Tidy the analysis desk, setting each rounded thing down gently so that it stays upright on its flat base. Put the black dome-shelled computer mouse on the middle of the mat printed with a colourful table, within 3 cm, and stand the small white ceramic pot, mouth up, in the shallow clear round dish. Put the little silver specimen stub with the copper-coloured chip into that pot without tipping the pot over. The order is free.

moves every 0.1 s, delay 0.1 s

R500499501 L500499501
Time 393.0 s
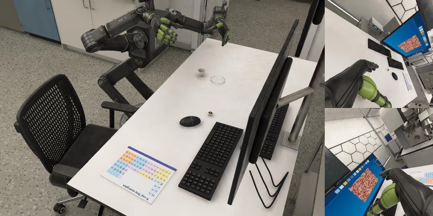C539 R518632551592523470471493405096t515488623i521606624m504606625r487607622l472604602e415658580 L582685648438522425423463553096t515512623i521394624m504394625r487393622l472396602e585720750

R498506499501498501500
R496516495503496503500
R495521493504495504500
R495519493504495504500
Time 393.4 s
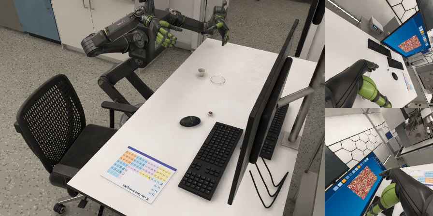C539 R517637549593527475475495403096t515488623i521606624m504606625r487607622l472604602e416667576 L582685648438522425423463552096t515512623i521394624m504394625r487393622l472396602e585720750

R496517494504495503500
R497516495503495503500e526547476
R498516496502496504500e547558469
R498524494503494506500e559565475
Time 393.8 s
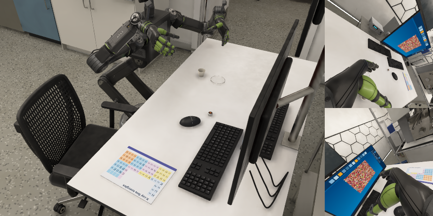C539 R515644547593532482482498402096t515488623i521606624m504606625r487607622l472604602e421681569 L582685648438522425423463552096t515512623i521394624m504394625r487393622l472396602e586720750

R497537489505492509500e549561488
R495548483506491511500
R496550482504491513500
R500549483502492514500
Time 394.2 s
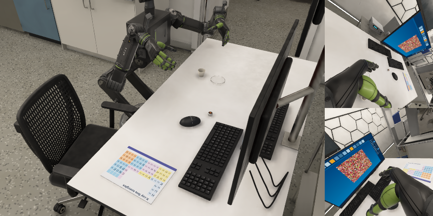C539 R514661541590544496494504400096t515488623i521606624m504606625r487607622l472604602e442707563 L582685648438522425423463552096t515512623i521394624m504394625r487393622l472396602e586720750

R505548483501492515500
R510548483500493515500
R515546483498493516500
R519545484497494517500
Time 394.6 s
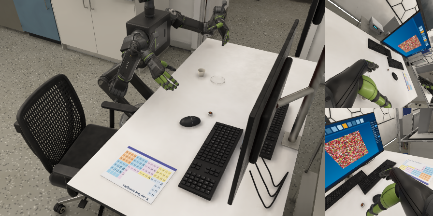C539 R516683534577563507505505400096t515488623i521606624m504606625r487607622l472604602e443719566 L582685648438522425423463552096t515512623i521394624m504394625r487393622l472396602e586720750

R519544486495494517500
R518543488494495516500
R516541492493496516500
R515540495492496516500
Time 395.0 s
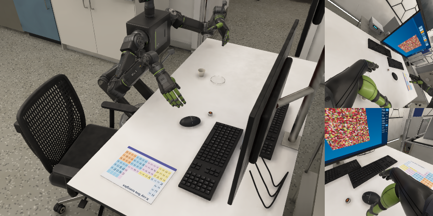C539 R524706527556583508514500401096t515488623i521606624m504606625r487607622l472604602e442720567 L582685648438522425423463552096t515512623i521394624m504394625r487393622l472396602e586720750

R513539498491496515500
R510537499492497512500
R507531501
R504522502
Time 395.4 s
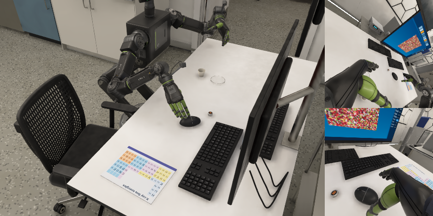C539 R528721525541591502519493402096t515488623i521606624m504606625r487607622l472604602e442720567 L582685648438522425423463552096t515512623i521394624m504394625r487393622l472396602e586720750

R501510502500500500500
hold
hold
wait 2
R500497501
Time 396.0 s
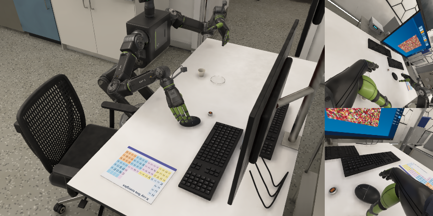C539 R529725525540591502519493402096t515488623i521606624m504606625r487607622l472604602e441723568 L582685648438522425423463552096t515512623i521394624m504394625r487393622l472396602e586720750

R500496502
hold
hold
hold
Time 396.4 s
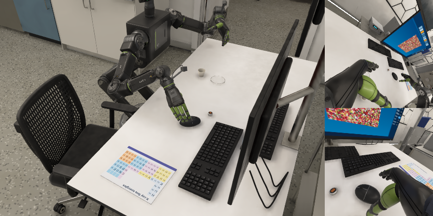C539 R529725526541591502519493402096t515488623i521606624m504606625r487607622l472604602e442723568 L582685648438522425423463552096t515512623i521394624m504394625r487393622l472396602e586720750

R505507502t500505501i500495501m500495500r500495500l500497502
R511516502
R514524503i500493501m500495500r500495500l500497502
R514527503t500505500i500495500m500495500r500495500l500496502
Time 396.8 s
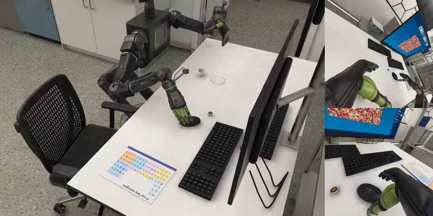C539 R532729526541591502519493402094t515492624i521601625m504602625r488602622l472602604e443725569 L582685648438522425423463552096t515512623i521394624m504394625r487393622l472396602e586720750

R511526503t500503501i500499500m500499500l500496502
R506520502t500510501i500497500m500498500r500497500e500507504
R502510501t500501500i500499500
R500502501t500507501i500495501m500497500
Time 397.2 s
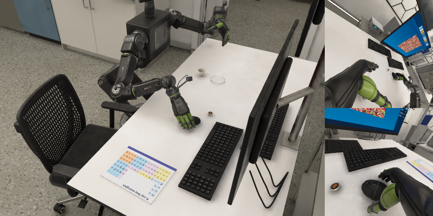C539 R536740526541591502519493402082t515500625i521596626m504599625r488598622l472598606e445729571 L582685648438522425423463552096t515512623i521394624m504394625r487393622l472396602e586720750

Rt500511501i500493501m500495500
Rt500498500i500501500m500498500
Rt500500499i500498499m500495500r500494500l500497501
Rt500503498i500492499m500488500r500488500l500492503
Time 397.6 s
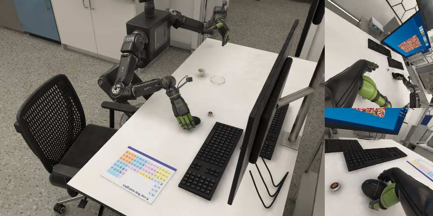C539 R536740526541591502519493402076t515504626i521593626m504595625r488598622l472598606e445730571 L582685648438522425423463552096t515512623i521394624m504394625r487393622l472396602e586720750

Rr500488500
Rt500509500i500489500m500488500r500488500l500489502
Rt500504500i500495500m500495500r500494500
Rt499500500i500495500m500499500r500495500l500494500
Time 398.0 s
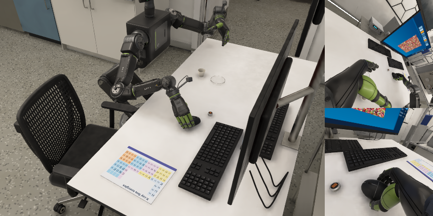C539 R536740526541591502519493402059t515509624i521582625m504583625r488583622l472586609e445730571 L582685648438522425423463552096t515512623i521394624m504394625r487393622l472396602e586720750

Rt500504500i500499500r500496500l500495500
Rt500512499i500496499m500498499
Rt501520498i500493499m500495499
Rt501520498i500491499r500498500
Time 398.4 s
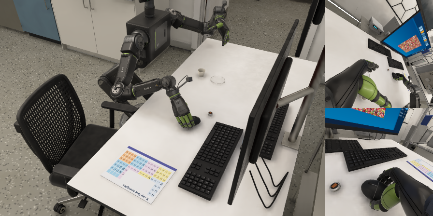C539 R536740526541591501519493402057t515510624i521582625m504583625r488580622l472580609e445729571 L582685648438522425423463552096t515512623i521394624m504394625r487393622l472396602e586720750

R500497501t501520498i500489499m500492499l500498500
R499490500i500488499
R497481498500501500500l500498500
R490475489499504500500
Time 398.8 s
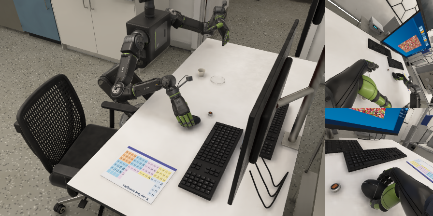C539 R536738526540591502519494402056t516511624i521581625m504582625r488580622l472578609e445729571 L582685648438522425423463552096t515512623i521394624m504394625r487393622l472396602e586720750

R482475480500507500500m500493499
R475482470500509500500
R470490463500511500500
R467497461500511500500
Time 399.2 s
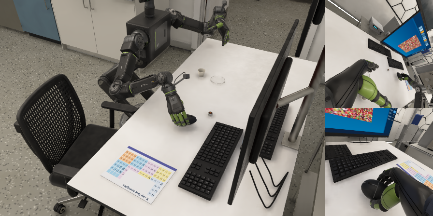C539 R526730513540592496506494400056t516511624i521581625m504582625r488580622l472578609e443723568 L582685648438522425423463552096t515512623i521394624m504394625r487393622l472396602e586720750

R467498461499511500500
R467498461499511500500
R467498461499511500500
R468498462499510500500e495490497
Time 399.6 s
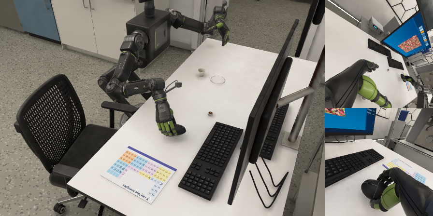C539 R511729496539591490490493401038t516522624i521573625m504578625r488579622l472578609e440720568 L582685648438522425423463552096t515512623i521394624m504394625r487393622l472396602e585720750

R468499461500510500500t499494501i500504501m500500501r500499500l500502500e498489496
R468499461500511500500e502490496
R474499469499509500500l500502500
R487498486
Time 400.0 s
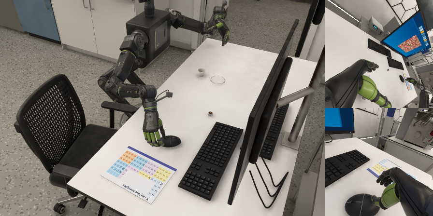C539 R499730481538591485476494403043t515519624i521576625m504577625r488578622l472579609e439717566 L582685648438522425423463552096t515512623i521394624m504394625r487393622l472396602e585720750

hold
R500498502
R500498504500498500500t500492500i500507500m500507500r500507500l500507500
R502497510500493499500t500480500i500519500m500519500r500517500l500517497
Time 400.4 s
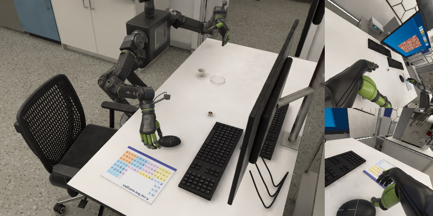C539 R497730479538591484475493403046t515517625i521577626m504578625r488578622l472580609e440716566 L582685648438522425423463552096t515512623i521394624m504394625r487393622l472396602e585720750

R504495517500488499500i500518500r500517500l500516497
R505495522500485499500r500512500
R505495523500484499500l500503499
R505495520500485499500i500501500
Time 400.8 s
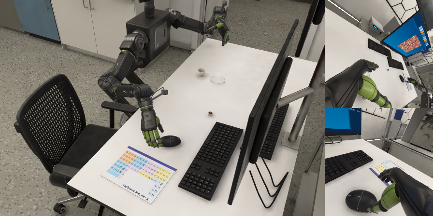C539 R500728487541591492496493400084t515497625i521596626m504596626r488597622l472597606e434718569 L582685648438522425423463553096t515512623i521394624m504394625r487393622l472396602e585720750

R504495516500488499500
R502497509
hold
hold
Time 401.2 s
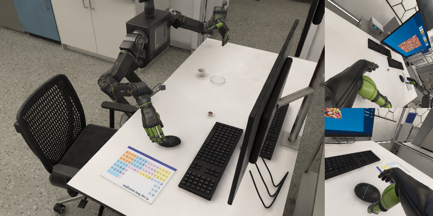C539 R501727491542590496507493400085t515497625i521597626m504596625r488597622l472597606e433719570 L582685648438522425423463552096t515512623i521394624m504394625r487393622l472396602e585720750

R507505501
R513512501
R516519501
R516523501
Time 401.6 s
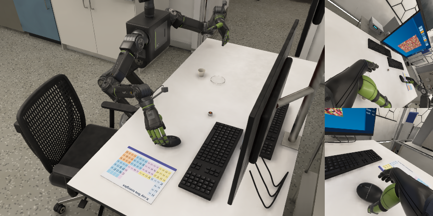C539 R504731491542591497507493400085t515497625i521597626m504596625r488597622l472597606e434720570 L582685648438522425423463552096t515512623i521394624m504394625r487393622l472396602e585720750

R512522502
R508517502
R503509501
hold
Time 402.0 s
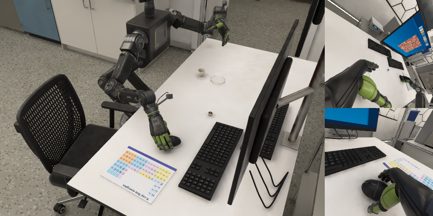C539 R509740491543590496506493400085t515497625i521596626m504596625r488597622l472597606e437724570 L582685648438522425423463552096t515512623i521394624m504394625r487393622l472396602e585720750

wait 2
Rt500511500i500489500m500489500r499489500l500490503
Rm500488500
Rt500510500i500490500m500488500r499489500l500491502
Rt500510500i500490500m500489500r499488500l500493501
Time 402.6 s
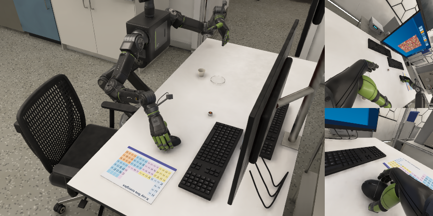C539 R509740491543590496506492400066t515506625i521587626m504586626r488591622l472588609e437724571 L582685648438522425423463552096t515512623i521394624m504394625r487393622l472396602e585720750

Rt500509500i500496500m500495500r499488500l500494500
Rt500498500i500496500m500500499l500494500
Rt500501499i500499499m500498499r500493500l500495500
Rt500509499i500494499m500495499
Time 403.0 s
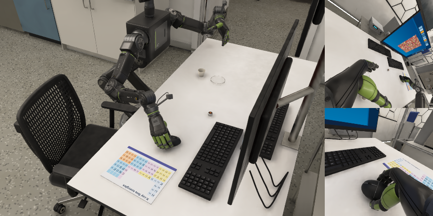C539 R509740491543590496506492401059t515509625i521582626m504583626r488583622l472581609e437724570 L582685648438522425423463552096t515512623i521394624m504394625r487393622l472396602e585720750

Rt501519498i500492499m500494499r500497500
Rt501520498i500491499m500494499
R500496502t501521498i499489499m500492499r499495500l500497500
R499487500501501500500m500491499r499494500
R493479492500505499500r500499500
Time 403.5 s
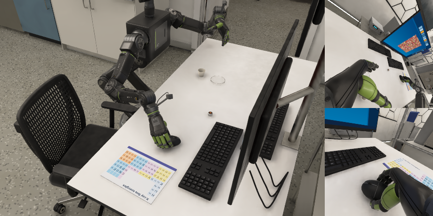C539 R509740491542591496506493400056t515510624i521580625m504582625r488581622l472578609e437724570 L582685648438522425423463552096t515512623i521394624m504394625r487393622l472396602e585720750

R483477481500511499500i500489499
R475482472500516500500
R472489467500518500500
R470495464499518500500
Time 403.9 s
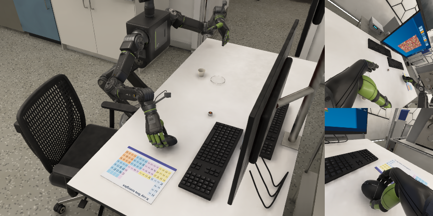C539 R501732481542590489489493401056t515510624i521580625m503581625r488580622l472576609e440718567 L582685648438522425423463552096t515512623i521394624m504394625r487393622l472396602e585720750

R469497463499519500500
R469498464499519501500
R470498463499518501500
R471501464499518500500
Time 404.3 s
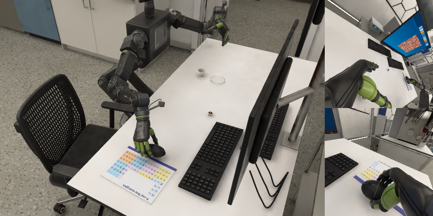C539 R487732465537590478462493408056t515510624i521580625m503581625r488580622l472576609e447713563 L582685648438522425423463552096t515512623i521394624m504394625r487393622l472396602e585720750

R473504466499518500500
R479509474499514501500
R488515486499508501500
R495513495
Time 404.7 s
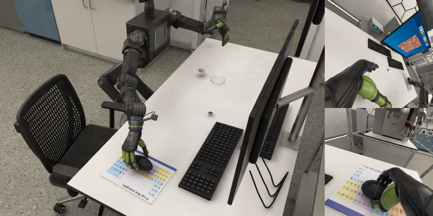C539 R476735451531590471442494418056t515510624i521580625m503581625r488580622l472576609e459706560 L582685648438522425423463552096t515512623i521394624m504394625r487393622l472396602e585720750

R498506499
hold
hold
hold
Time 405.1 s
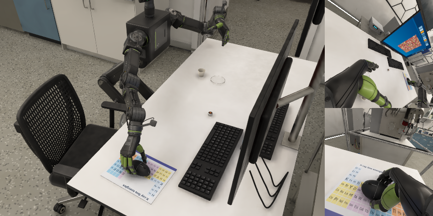C539 R475738450531590470441493419056t515510624i521580625m503581625r488580622l472576609e459706560 L582685648438522425423463552096t515512623i521394624m504394625r487393622l472396602e585720750

R500499502
R500501502
R500502501
R500503501t499521498
R500498502
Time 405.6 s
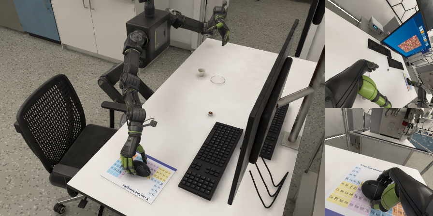C539 R476739450531590470441493419056t515510624i521580625m503581625r488580622l472576609e460706560 L582685648438522425423463552096t515512623i521394624m504394625r487393622l472396602e585720750

hold
hold
hold
hold
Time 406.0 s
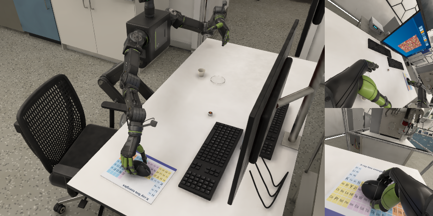C539 R476739450531590470441493419056t515510624i521580625m504581625r488580622l472576609e460706560 L582685648438522425423463552096t515512623i521394624m504394625r487393622l472396602e585720750

hold
Rt500513499i500494499m501495499
Rt500502500i500499500m500499500
Rt500498500i500502500m500502500r500502500l500502500
Rt500496500i500504500m500504500r500504500l500504500
Rt500493500i500509500m500508500r500509500l500510500
Rt500489500i500512500m500511500r500512500l500517498
Rt500494500i500509500m500508500
